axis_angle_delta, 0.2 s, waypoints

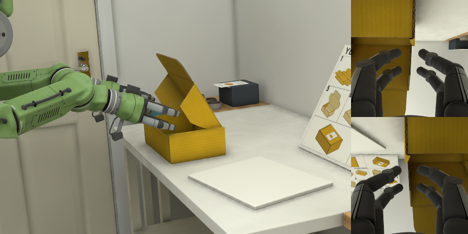R 451 -84 122, 91 8 -40, -8 100 0, 26, tips 19 -21 146, 18 21 146, -18 21 147, -18 -21 146. L 456 143 120, 92 -7 -38, 8 100 0, 28, tips 18 22 147, 18 -22 146, -18 -22 147, -18 22 146. Base. Camera 10 -1473 467, 30 92 -23, 94 -33 -7

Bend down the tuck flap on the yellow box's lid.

right position: -0.6 -5.4 2.2; rotation: -0.40 0.86 0.31 22.0; gripper: 7.4; thumb: 0.0 -2.6 0.0; index: 0.0 2.5 0.0; middle: 0.0 2.6 0.0; ring: 0.0 -2.6 0.0
left position: -4.8 -1.8 3.9; rotation: 0.95 -0.10 -0.30 19.6; gripper: 5.2; thumb: 0.0 1.1 0.0; index: 0.0 -1.2 0.0; middle: 0.0 -1.2 0.0; ring: 0.0 1.3 0.0
base: 0.0 0.0 0.0
